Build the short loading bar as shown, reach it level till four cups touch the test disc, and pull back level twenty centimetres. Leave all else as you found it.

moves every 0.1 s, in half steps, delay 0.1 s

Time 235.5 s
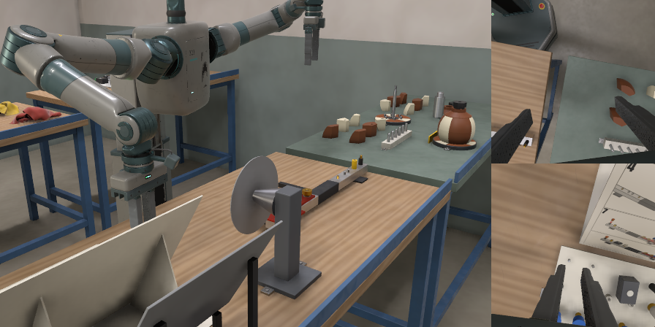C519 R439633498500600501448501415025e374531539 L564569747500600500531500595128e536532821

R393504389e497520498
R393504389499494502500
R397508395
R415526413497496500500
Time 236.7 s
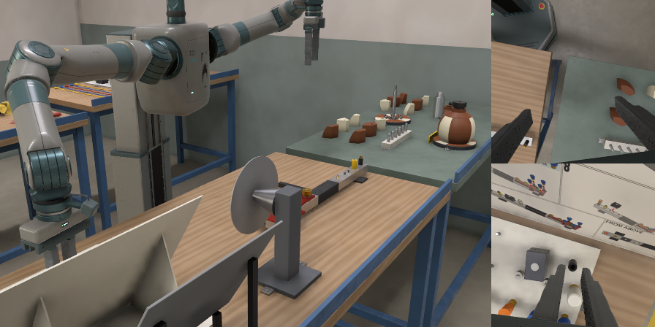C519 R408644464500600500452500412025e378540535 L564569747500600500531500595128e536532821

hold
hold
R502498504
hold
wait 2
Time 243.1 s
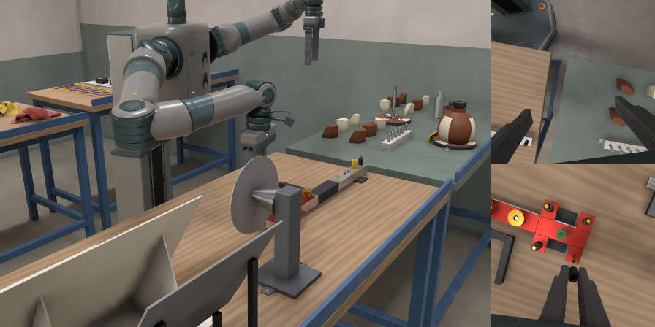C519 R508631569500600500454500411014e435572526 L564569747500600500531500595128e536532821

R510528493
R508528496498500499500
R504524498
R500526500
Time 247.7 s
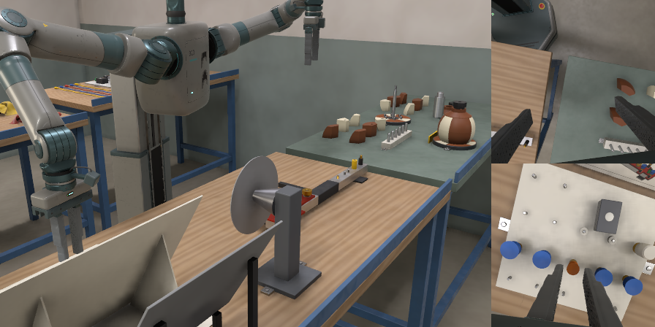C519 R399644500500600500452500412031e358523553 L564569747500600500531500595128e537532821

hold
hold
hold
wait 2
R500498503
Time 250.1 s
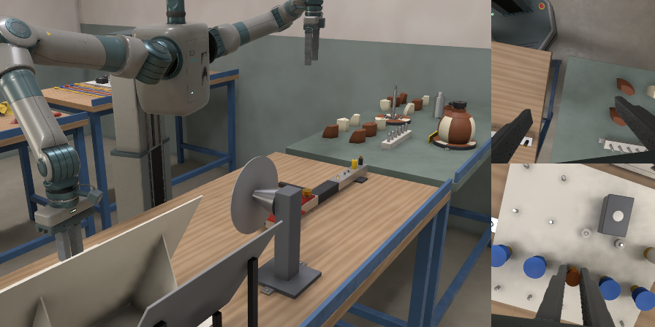C519 R399653500500600500453500412020e361528549 L564569747500600500531500595128e537532821

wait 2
R499480502
R499460502
R499434502
R501416506
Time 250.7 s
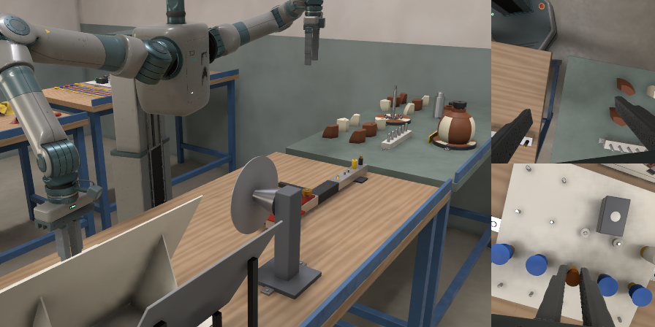C519 R399650500500600500453500412020e360526550 L564569747500600500531500595128e537532821

R517400518
R539400534e483456532
R573426560
R600458580
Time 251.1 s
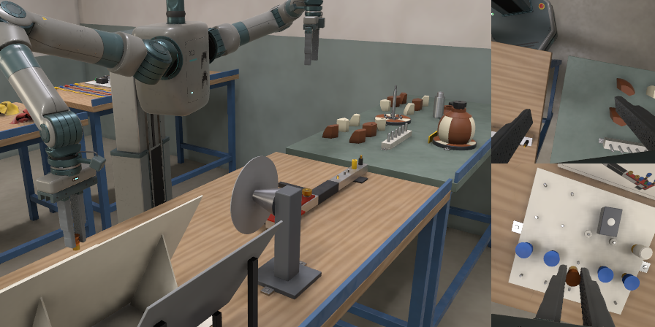C519 R403634503500600499453499412020e357519555 L564569747500600500531500595128e537532821

R619484595
R625492599e536502469
R625496599e539514462
R624496601e545528454
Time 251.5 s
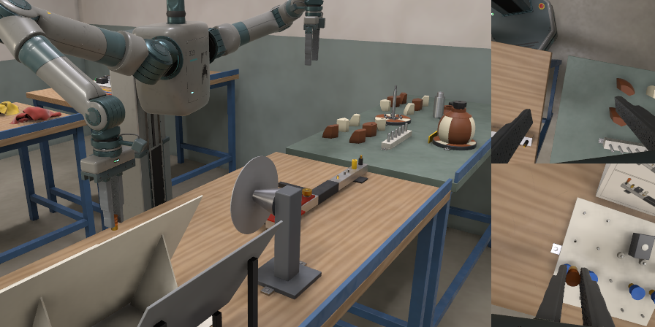C519 R423630519499600499453499412020e361515553 L564569747500600500531500595128e537532821

R624496601e554540445
R624494601
R625494599
R625496599
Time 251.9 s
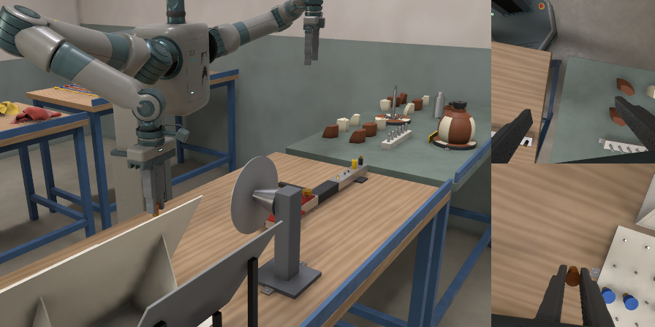C519 R445630536499600499453499412020e369521545 L564569747500600500531500595128e536532821

R625496599
R625496599
R624494601
R624494601
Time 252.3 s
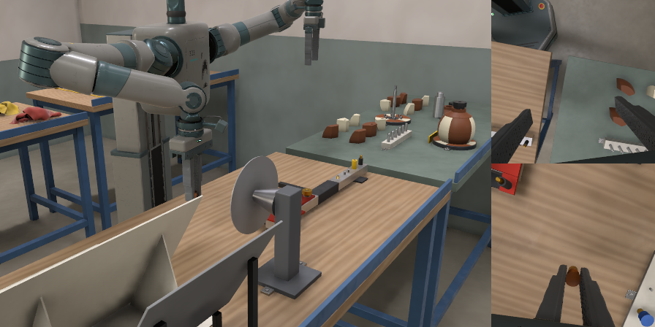C519 R467629553499600500453500412020e386537532 L564569747500600500531500595128e536532821

R624494601
R624496601e687640481
R624496601e696624499
R623496603
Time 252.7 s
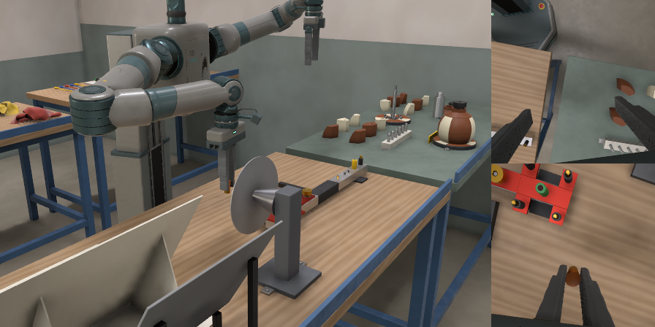C519 R489628570500600500453500412020e413563525 L564569747500600500532500595128e536532821

R621496606e696582532
R618496609e690546540
R618496609500498497500e682510547
R615496609e673482553
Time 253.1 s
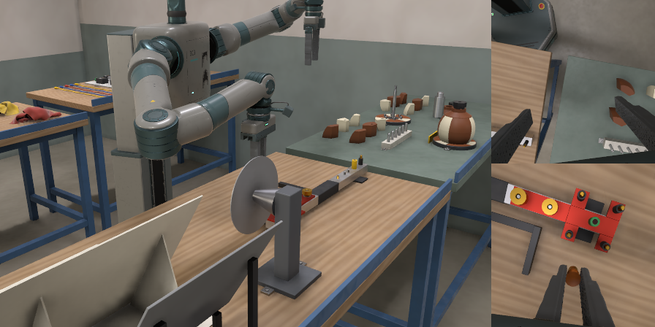C519 R510628588499600500453500412020e447578529 L564569747500600500531500595128e536532821

R614496611e663482563
R614496611e654470568
R613498613e645476579
R613498610
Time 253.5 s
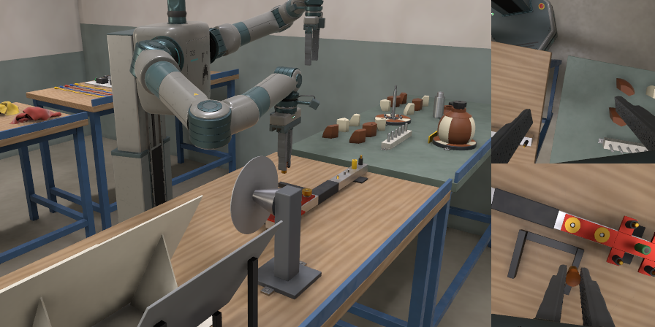C519 R531628607499600500454499411020e477575539 L564569747500600500531500595128e536532822

R611498611
R611498611
R613498613
R611498611
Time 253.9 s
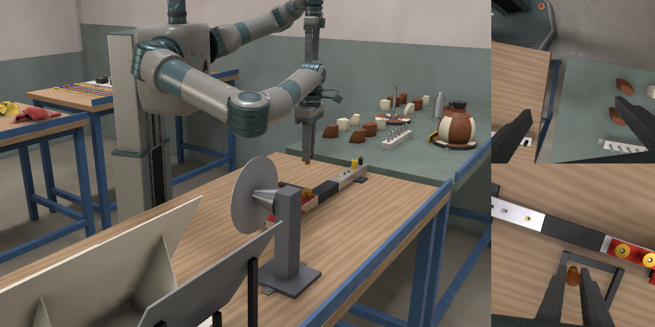C519 R551628626499600500454499411020e500573556 L564569747500600500531500595128e536532822

R611500611
R613500610
R613498610
R613498610
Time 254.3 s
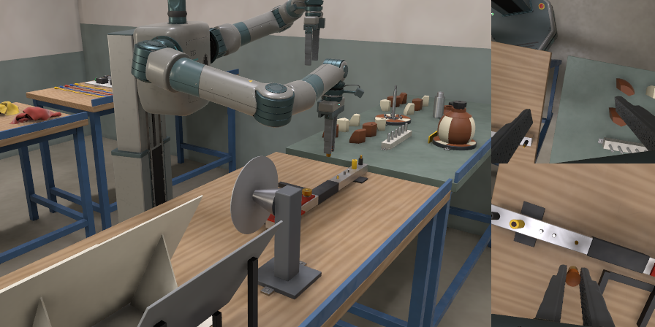C519 R571628645499600499454499411020e517572577 L564569747500600500531500595128e536532822

R613498610
R609500607
R598504596
R584510581
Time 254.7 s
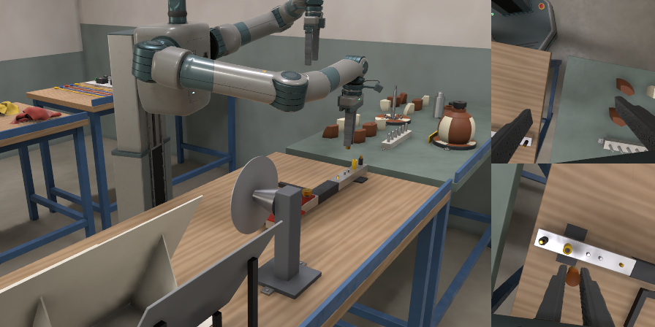C519 R590628665499600500454499411020e528568602 L564569747500600500531500595128e536532821

R558516553
R533522530
R513518510
hold
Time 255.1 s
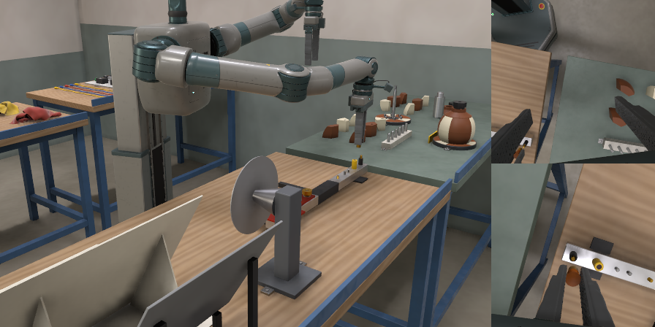C519 R600631674500600499454499411020e532566622 L564570748500600500531500595128e536532821

hold
hold
hold
hold
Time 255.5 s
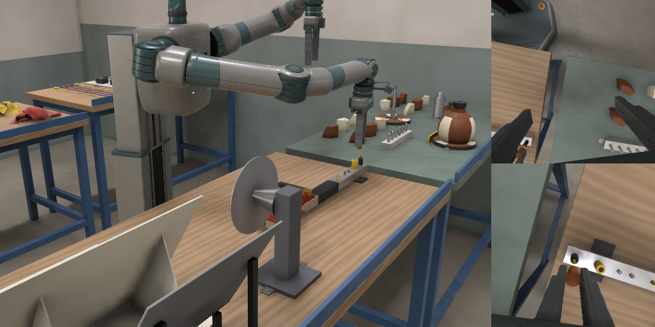C519 R601632674500600500454500411020e532567622 L564569747500600500532500595128e536532821

hold
R495498496
R494498495
hold
hold
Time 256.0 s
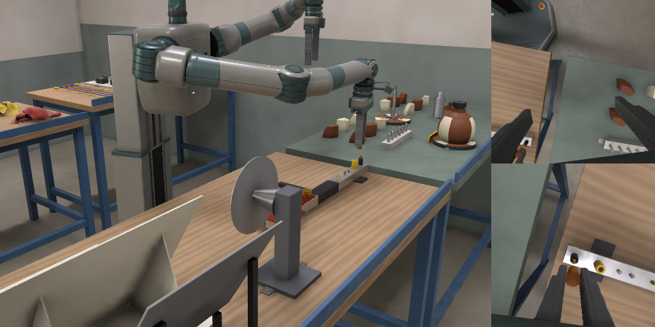C519 R600632674500600500454500411020e532567622 L564569747500600500531500595128e536532821

hold
R502506497500498500500
R508516493
R510524493
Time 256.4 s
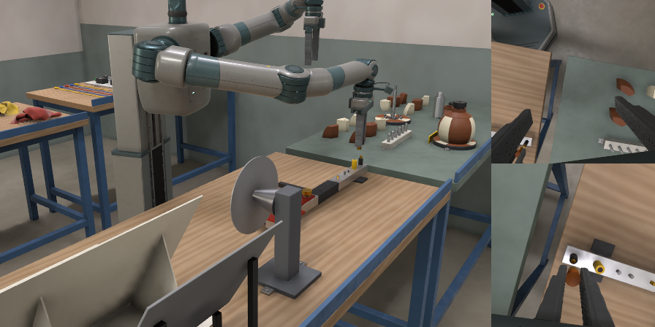C519 R601632674500600500454500411020e532567622 L564569747500600500531500595128e536532821

R508524493
R502522497
R500520497
R497520498
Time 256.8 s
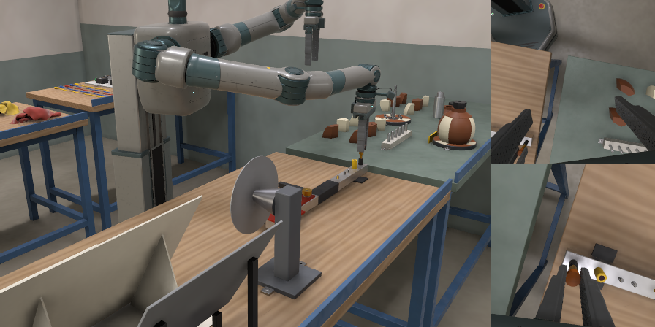C519 R602637673500600500455500411020e532569624 L564569747500600500531500595128e536532821

R497520498
R496518499
R496514499
R496510499
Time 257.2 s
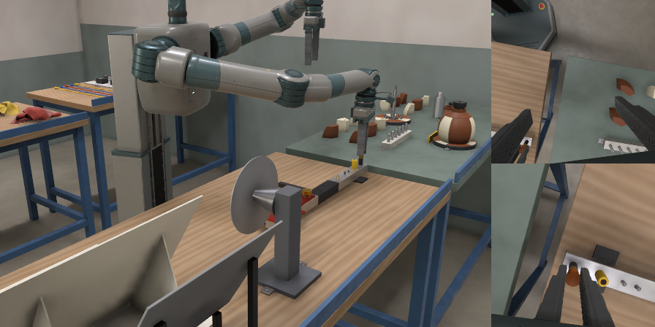C519 R602640673500600500454500411020e532571624 L564569747500600500531500595128e536532821

hold
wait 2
R496506499
R496502499
R496498499
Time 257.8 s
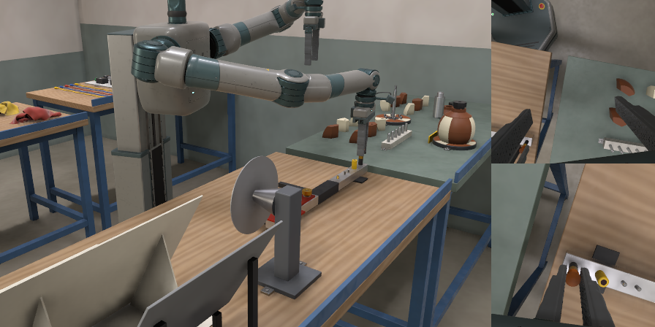C519 R602640673500600500454500411020e532571625 L564569747500600500531500595128e536532821

R496494499
hold
hold
hold
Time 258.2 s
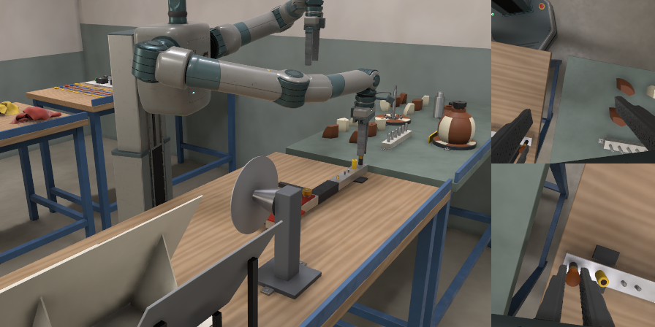C519 R602640673500600500454500411020e532571624 L564570747500600500531500595128e536532821

R496494499500500500521
hold
hold
R497498498
R497490498
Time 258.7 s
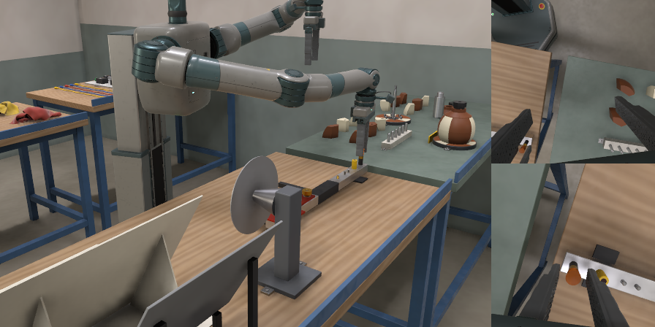C519 R602640673500600500454500411041e532570624 L564569747500600500531500595128e536532821

R497474498
R497452498
R495432496
R476428482
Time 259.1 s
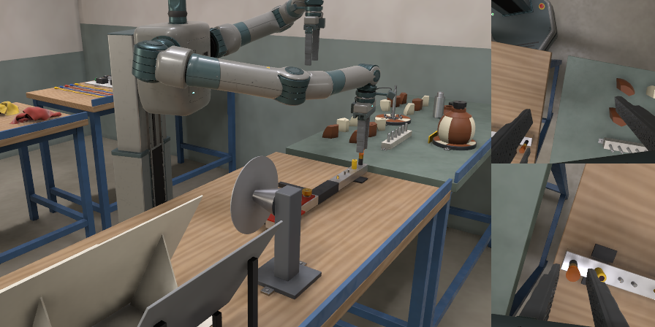C519 R602635673500600500454500411041e532568624 L564569747500600500531500595128e536532821

R446436455
R415458423
R392478401
R381492393
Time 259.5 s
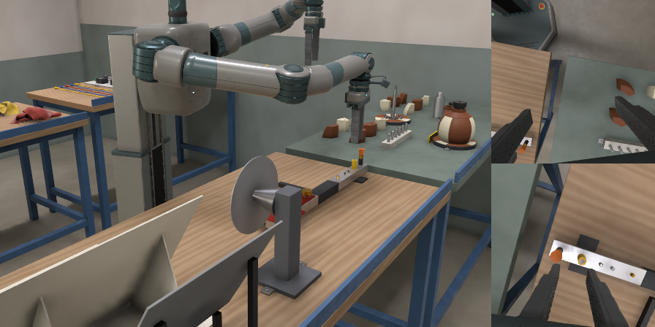C519 R594625665501600499454500411041e531565611 L564570747500600500531500595128e536532821

R373500392e441532353
R373500392
R375500393e426504362
R375502391e423488370
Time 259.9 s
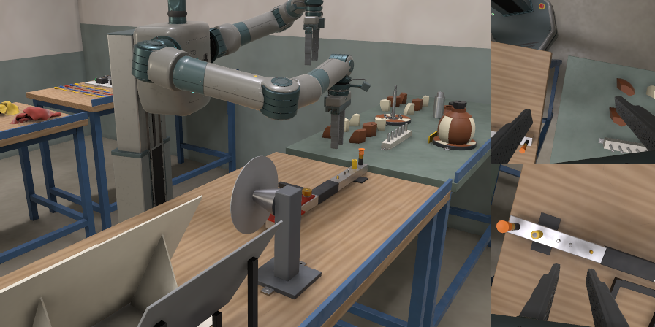C519 R573625647502600500454501411041e521569584 L564569747500600500532500595128e536532822

R375502391e413486372
R373502389
R375502391502502504500
R375502391
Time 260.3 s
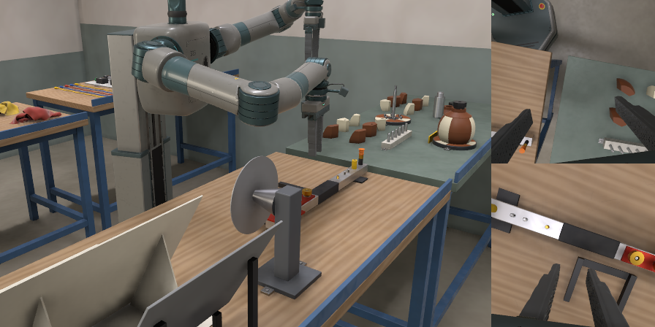C519 R552625628502600500454501411041e506568561 L564569747500600500532500595128e536532822

R375502391
R375502391
R375502391
R373502392
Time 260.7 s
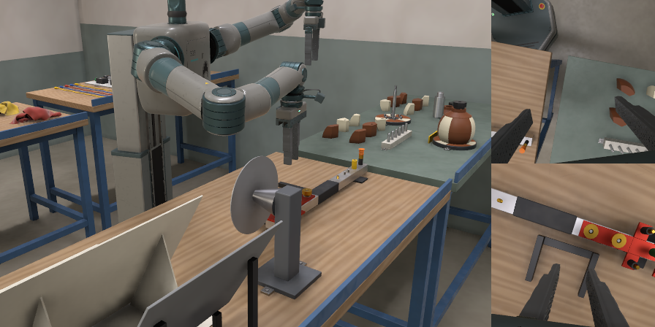C519 R531625610501600501454501411041e485568542 L564569747500600500531500595128e536532822

R376502392
R376502392e331476438
R376502392e323470449
R375502393
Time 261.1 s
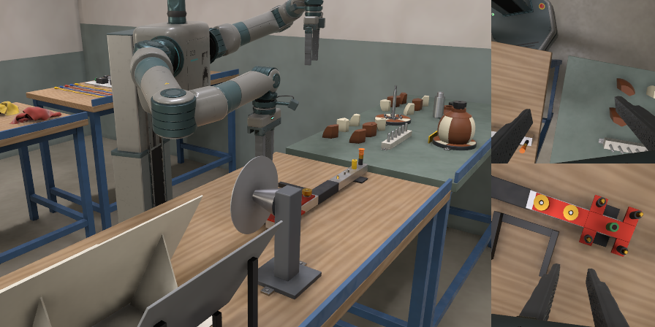C519 R510626591501600501454501411041e457566529 L564569747500600500531500595128e536532822

R374502395
R375502396499502502500
R374504398
R373506399
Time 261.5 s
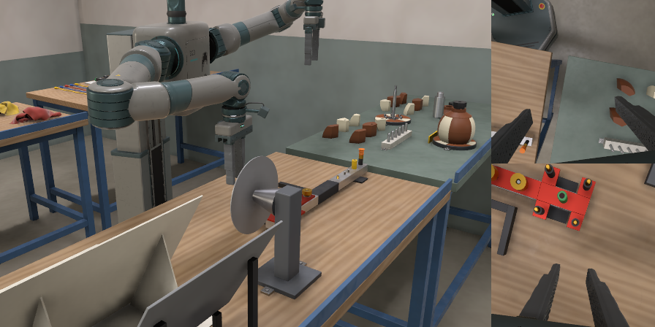C519 R489626573501600501453501412041e423559524 L564569747500600500532500595128e536532822

R371508403
R371508405
R370510407
R367512410e353436572
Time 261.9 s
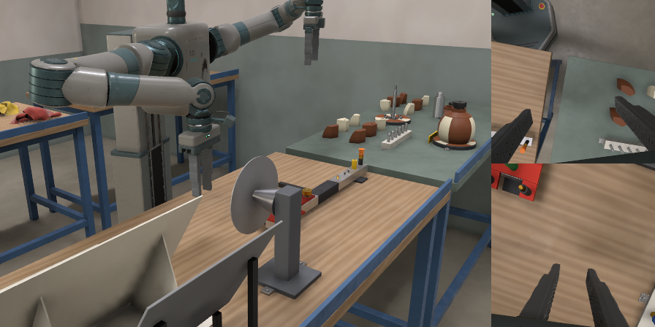C519 R467628556500600500453501412041e390548530 L564569747500600500531500595128e536532822

R366514412
R366516412
R363516412
R365516413
